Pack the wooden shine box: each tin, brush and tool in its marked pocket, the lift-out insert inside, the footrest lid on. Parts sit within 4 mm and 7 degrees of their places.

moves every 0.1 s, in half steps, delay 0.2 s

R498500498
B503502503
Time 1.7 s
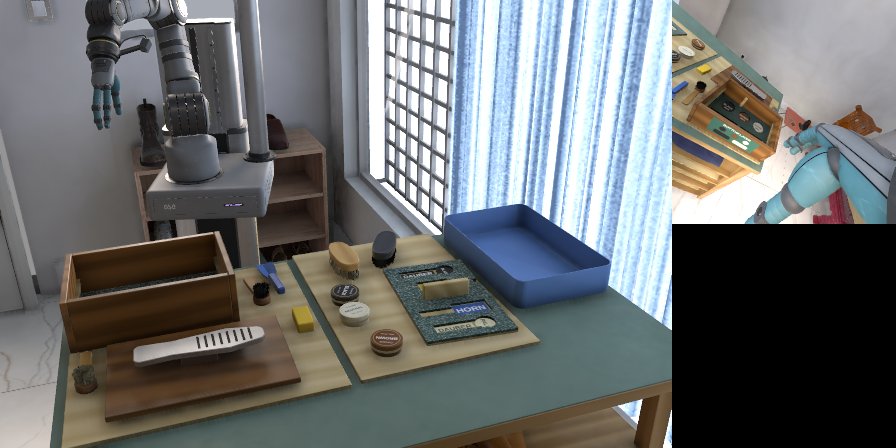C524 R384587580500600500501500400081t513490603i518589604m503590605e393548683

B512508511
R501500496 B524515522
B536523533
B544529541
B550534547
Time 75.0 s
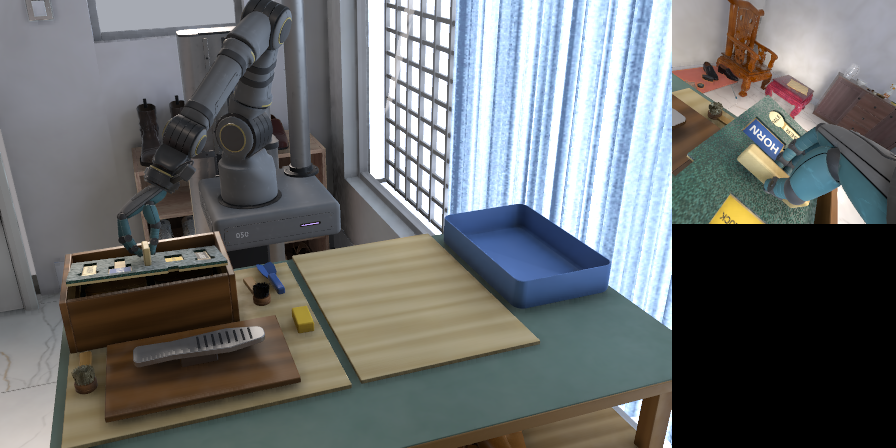C524 R410632518511595471405501469008t513526605i518546605m503547605e464546598

R500540496530500513500
R503538488536500514500i500494498
R503534488537500512500t500512496i500496498
R502528489530500508500t500504499i500498499m500499500
R502520492520500505500t500499500i499500500m500500499
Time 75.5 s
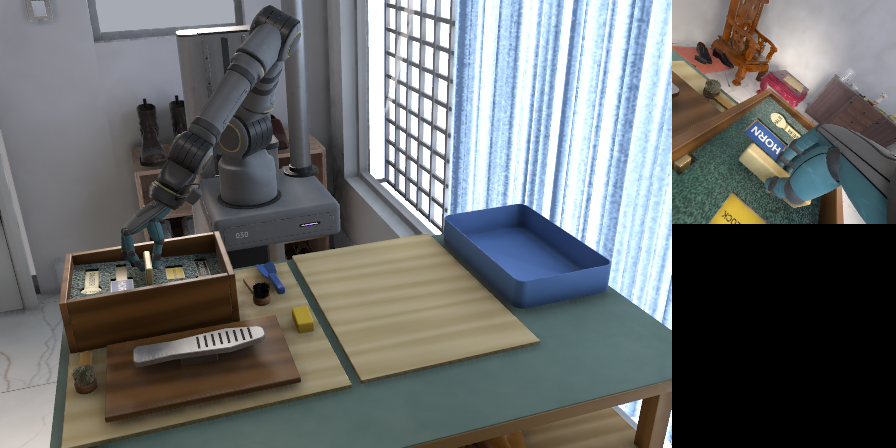C524 R410640518503599487405499470008t513527605i518547605m503548605e469551589

Rt500497500i499500500m500501500e498508483
Rt500497500i500501500m500502500
R501500498502500501500t500497500i500502500m500503500
Rt500495500i500507500m500507500
R500500500t500496500i500508500m500507500
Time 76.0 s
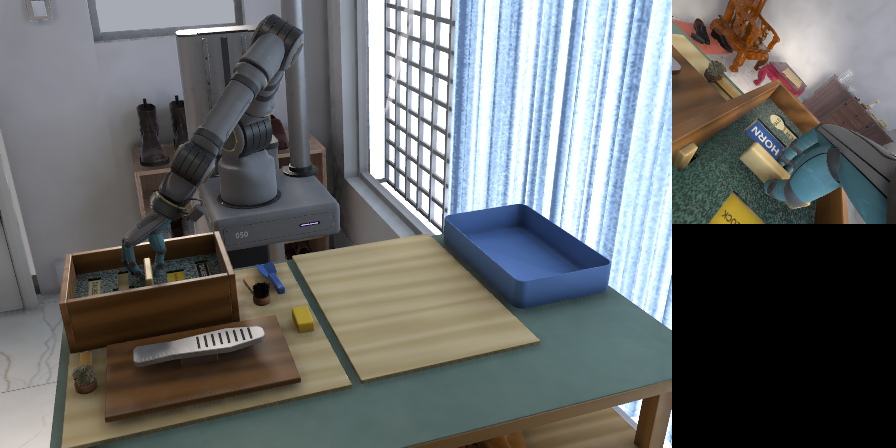C524 R410643518501600496405500470013t513524605i517549605m503550605e469554586

Rt500498500
Ri501503500
R500492500
R500478500
R498462487500494500500
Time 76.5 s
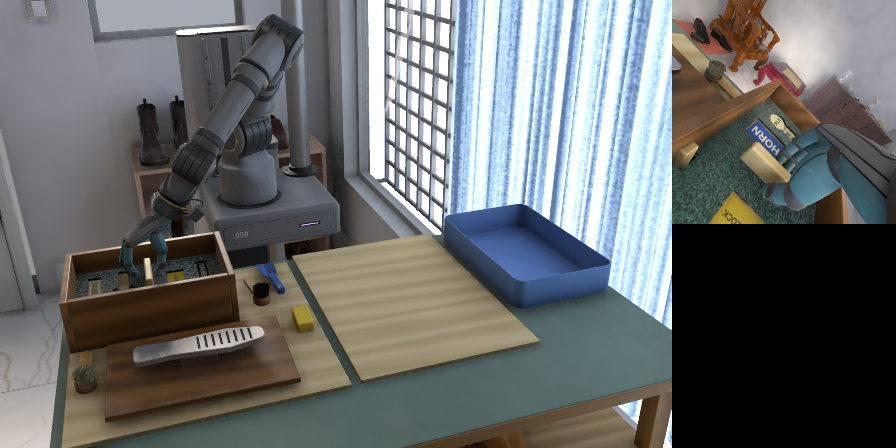C524 R410642518501600496405500470023t513521605i518557605m503557605e469554586

R493446468502482501500
R489440447502468501500t500495500i500506500m501505500
R484442433502456504500t500492500i500509500m501509500
R482450423501450503500
R481460417501448503500m500505500
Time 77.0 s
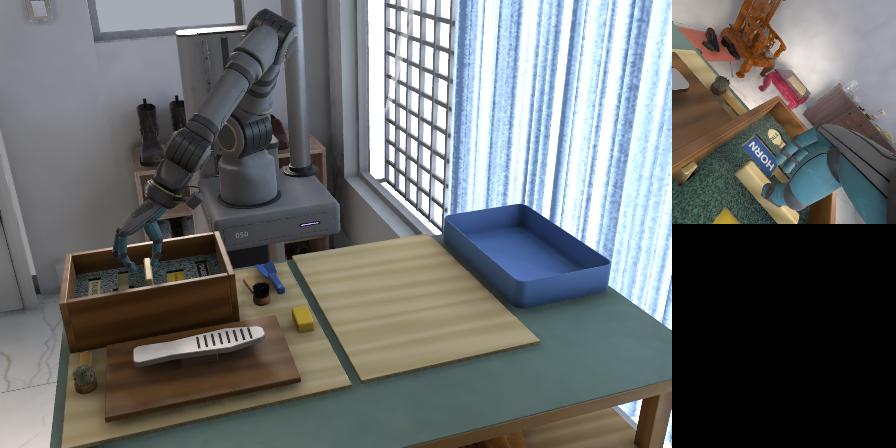C524 R409634512501600497409500458031t513518605i518561605m504561605e464550588

R480470415501446503500
R480480415500446504500
R479490416500446504500
R479494416500446504500
R479498416498446503500
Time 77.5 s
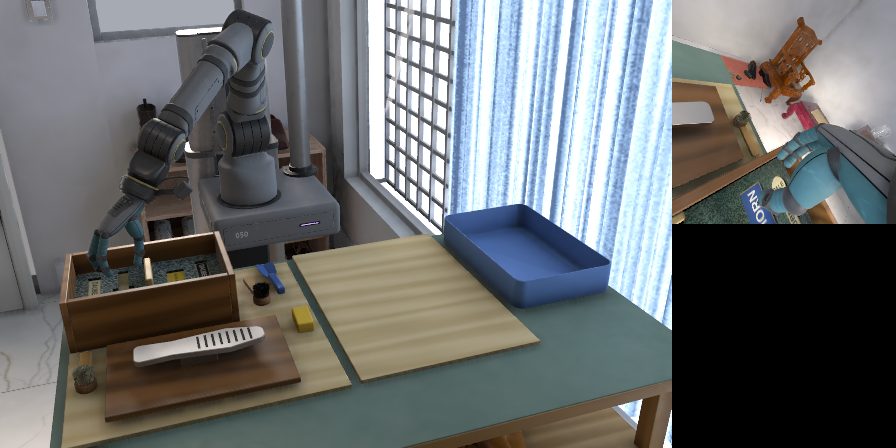C524 R405628496499600498429498429040t513513605i518566605m504566605e453551582

R480498415498446503500
R481504417498446503500
R482512416499446502500
R481534417499446502500
R481562417499446502500
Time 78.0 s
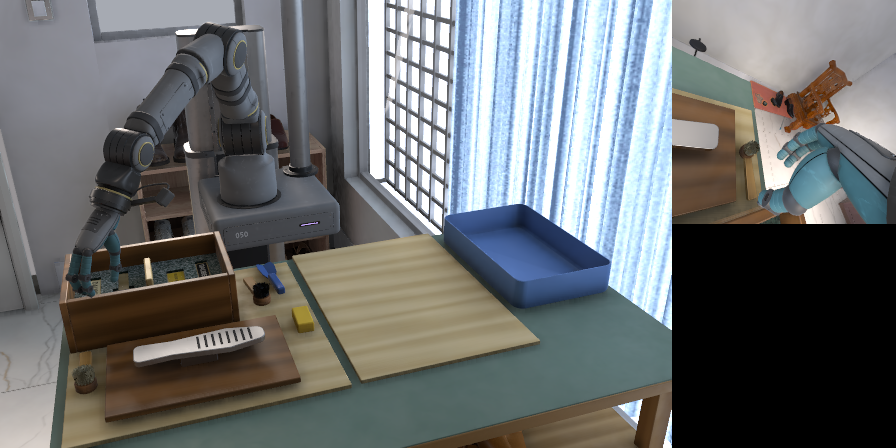C524 R402628480497600498459497409040t513513605i518566605m504566605e440556574

R482582420496448502500
R482590427496452502500
R487580439496460502500
R489562455497470501500
R494542471497480501500
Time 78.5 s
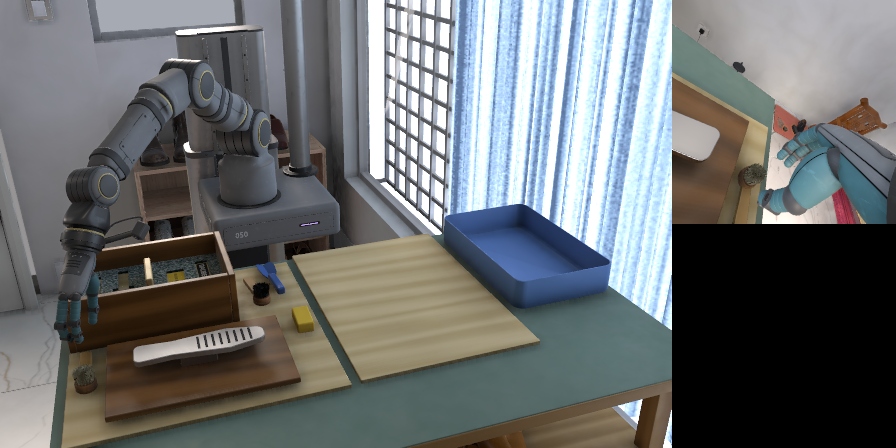C524 R398641465496600496491496401040t513513605i518566605m504566605e425572563

R497524485
hold
R501504498500498500500
hold
hold
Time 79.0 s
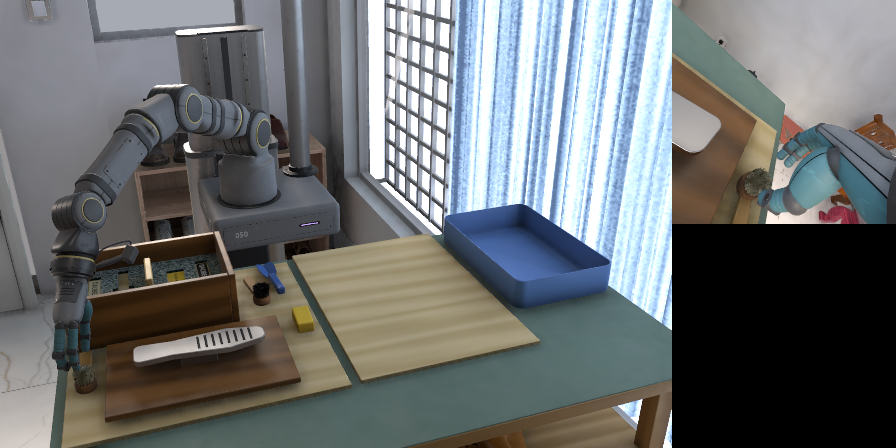C524 R397647461496600495499495400040t513513605i518566605m504566605e421579561

hold
R500510500
R500520500
R500538500
R502548501500502500500t500504500i500497500m500497500
R502546501t500507500i500495500m500495500
R502538501
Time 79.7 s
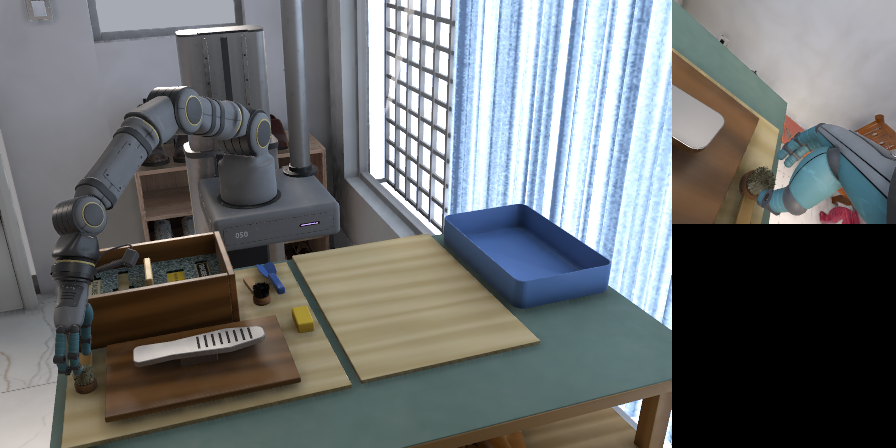C524 R397650461496600495500495400040t513513605i518566605m504566605e421581560

Rt500505500i500495500m500495500
Rt500505500i500495500m500495500
R500504500t500504500i500495500m500495500
Rt500505500i500495500m500495500
Rt500502500i500497500m500495500
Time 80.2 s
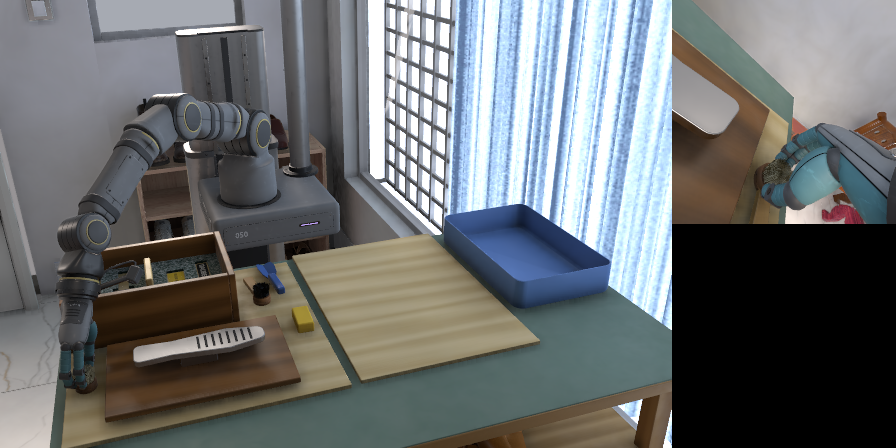C524 R398656461496600495499495400025t513521605i518558605m504558605e420583559

Rt500499500i500501500m500495500
Rt500504499i500497499m500500499
Rt500506498i500496499m500500499
hold
Rm500499500
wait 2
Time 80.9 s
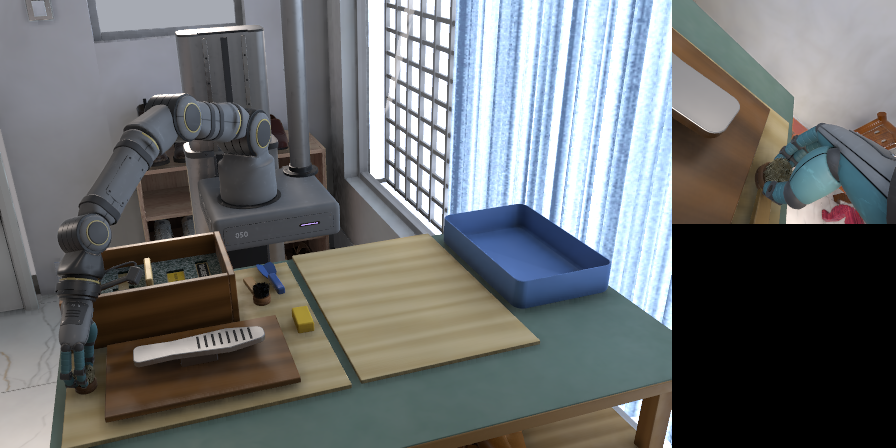C524 R398656461496600495499495400021t513523604i518556605m504556605e420583559

hold
R502500501
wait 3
R503488499
R502472501
R500444500
R500420500
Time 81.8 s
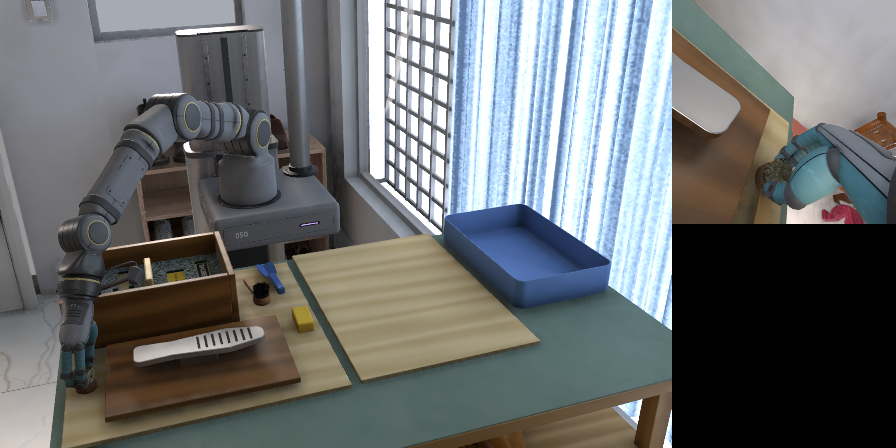C524 R398655462496600495499495400021t513523604i518556605m503556605e421582560

R501392498
R501376503t501505499m500498499
R496370519
R490378541i499496499
R484410576501502498500
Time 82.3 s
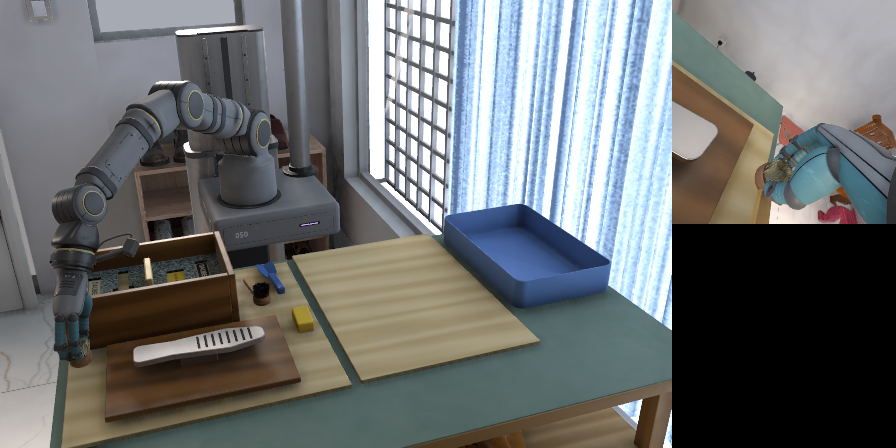C524 R398638462496600495499495400021t513523604i518556605m503555605e423574563

R480446606
R477476628501504498500
R475492638
R474502640500504500500
R474514636
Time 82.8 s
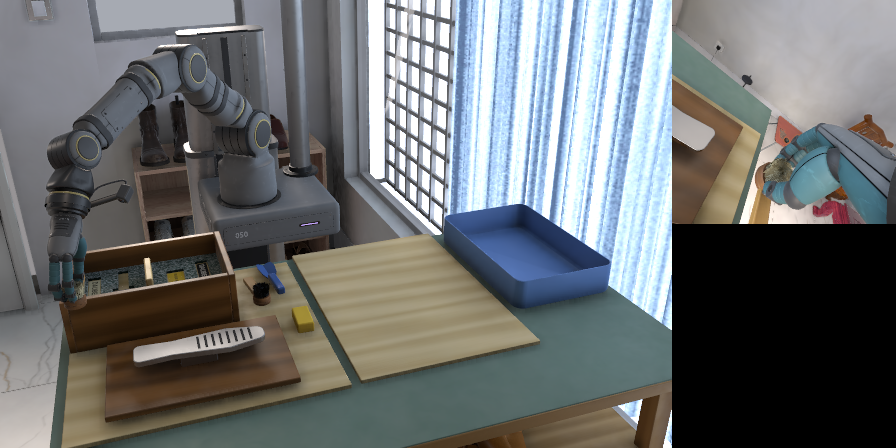C524 R394624478497600495497494400020t513523604i517556605m503555605e423557578

R480534611
R486554580502502501500
R492558546
R496550523
R498532511
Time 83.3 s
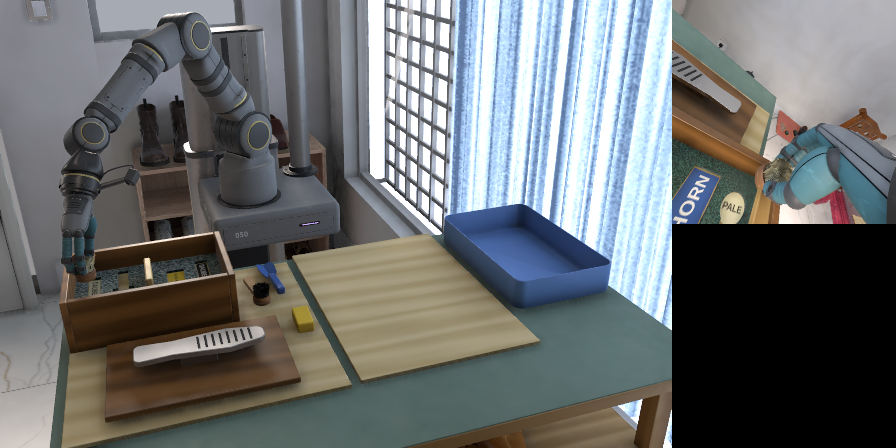C524 R391629500496600494496494400020t513523604i517556605m503555605e423550591

hold
hold
hold
hold
R498510499503498499500
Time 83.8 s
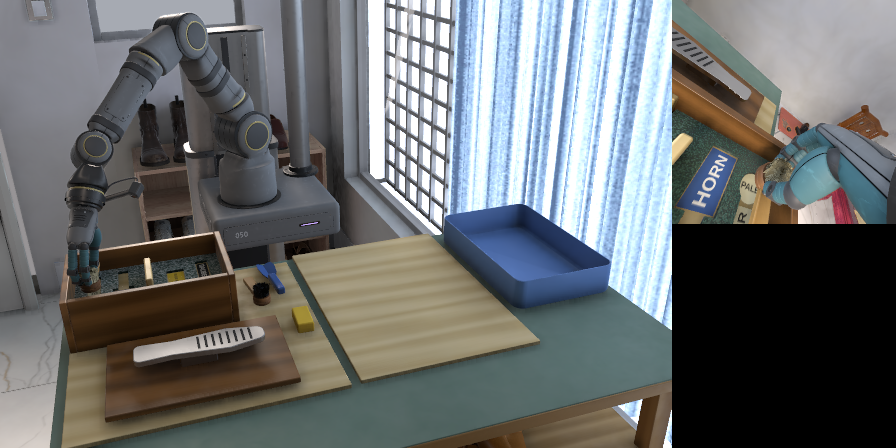C524 R390635502496600495495495400020t513523604i517556605m503555605e421550591

R498522499
R498534499504496500500
R498540499
R498538499
R498532499t499505499i500496499
R500522500
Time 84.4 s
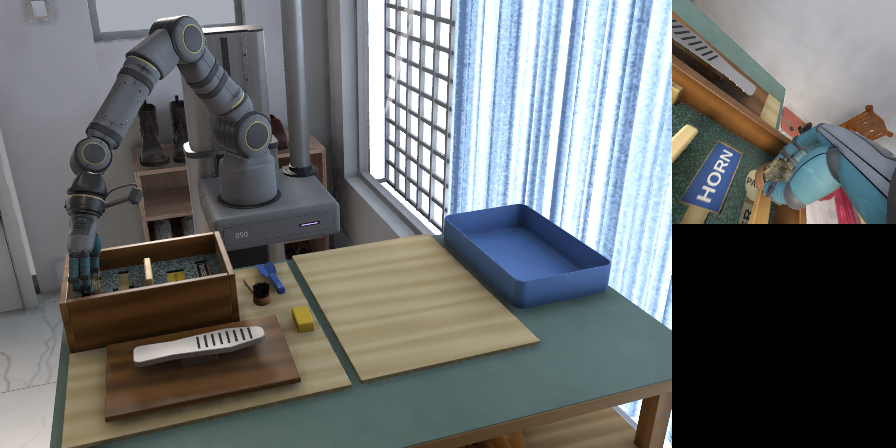C524 R390639502496600497497496400020t513523604i517556605m503555605e419552589

hold
hold
hold
hold
hold
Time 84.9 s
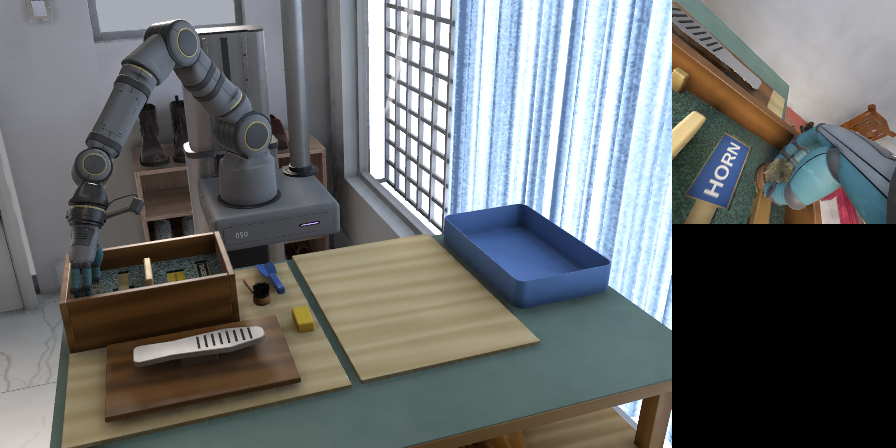C524 R390643502496600497497497400020t512523604i518556605m503555605e417553588

R501502498t500503500i500498500m500499500
Rt501500500i500500501m500499500
Rt500499500i500501500m500501500
Rt500498500i500502500m500502500
R501502498t500498500i500503499m500504500
Rt500497500i500503500
Rt500492500i500507500m500508501
Rt500491499
Rt500494500i500505500
